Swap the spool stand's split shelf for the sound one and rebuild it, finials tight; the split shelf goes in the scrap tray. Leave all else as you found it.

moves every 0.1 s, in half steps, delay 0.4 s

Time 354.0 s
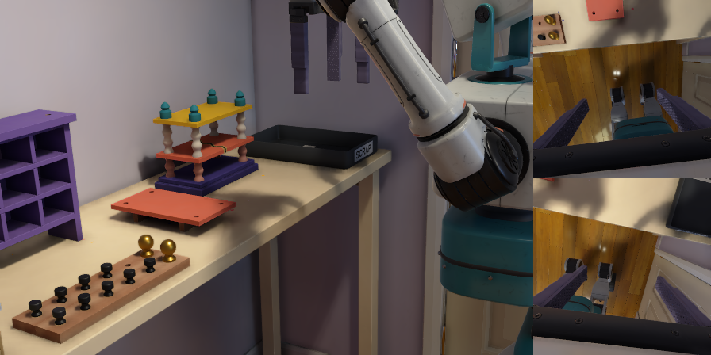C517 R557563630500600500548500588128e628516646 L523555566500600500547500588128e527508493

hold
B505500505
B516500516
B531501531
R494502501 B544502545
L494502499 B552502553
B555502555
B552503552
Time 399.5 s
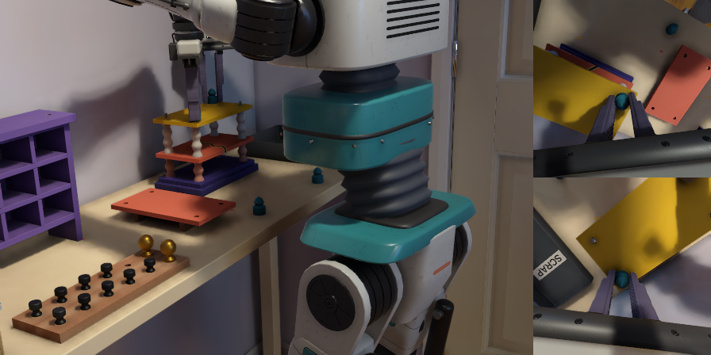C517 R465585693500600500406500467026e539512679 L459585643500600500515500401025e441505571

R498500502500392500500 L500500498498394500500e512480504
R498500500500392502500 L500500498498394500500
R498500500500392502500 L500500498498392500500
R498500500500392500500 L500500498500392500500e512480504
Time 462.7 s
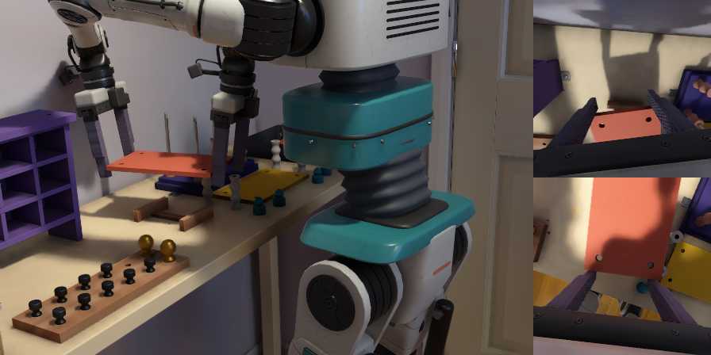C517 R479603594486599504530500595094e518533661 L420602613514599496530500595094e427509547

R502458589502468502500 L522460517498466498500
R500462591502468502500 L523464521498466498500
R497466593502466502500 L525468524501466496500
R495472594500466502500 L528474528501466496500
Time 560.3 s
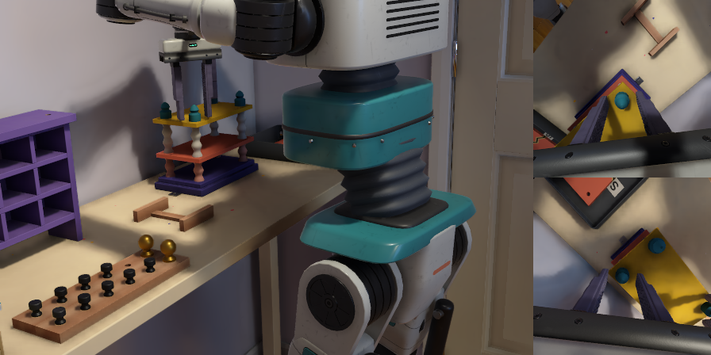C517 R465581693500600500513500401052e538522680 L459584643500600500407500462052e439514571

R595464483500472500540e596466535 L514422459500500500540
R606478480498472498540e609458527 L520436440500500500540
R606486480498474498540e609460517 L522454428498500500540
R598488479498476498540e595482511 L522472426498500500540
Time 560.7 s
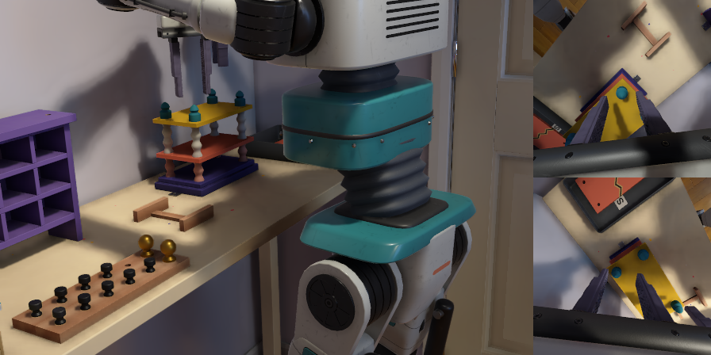C517 R474560692499600500529501404052e544514682 L459569642500600500407500462052e439508570

R573492484498480498540e568498507 L518484442498500500540
R546496490498488498538 L513492463
R523500497496494497500 L506496485
hold
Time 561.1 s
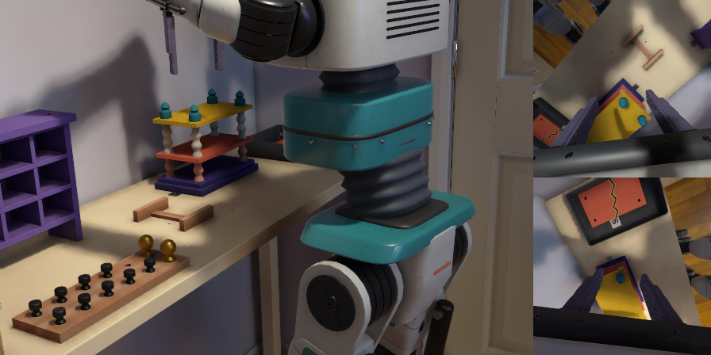C517 R496555688499600501548501412079e567506688 L463556629500600501407500462092e436499561

hold
hold
R500500498
hold
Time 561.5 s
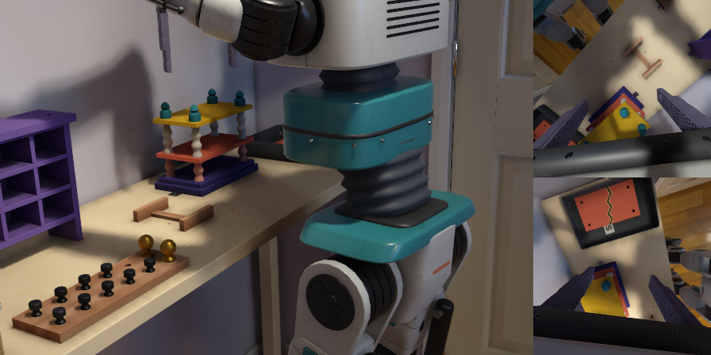C517 R505554686500600500555500417113e578506689 L466554622499600500407500462128e433497555

hold
hold
hold
hold
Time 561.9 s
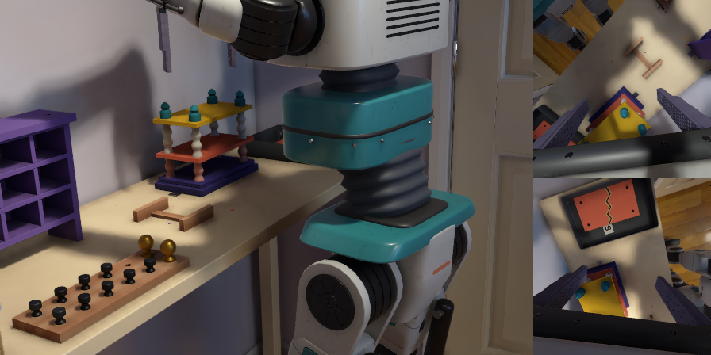C517 R505554686500600500555500417128e577506689 L466554622500600500407500462128e433497555

hold
hold
hold
hold
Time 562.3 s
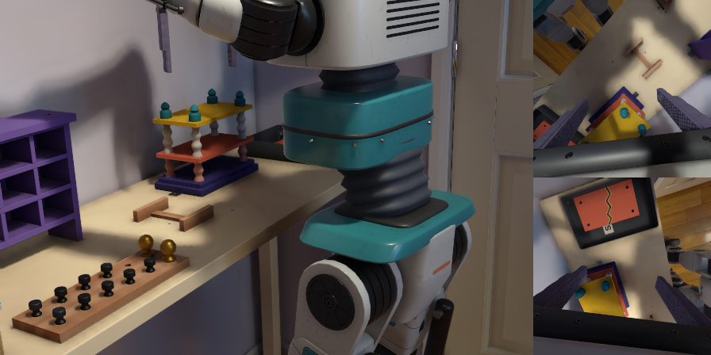C517 R505554686500600500555500417128e577506689 L466554622500600500407500462128e433497555

done
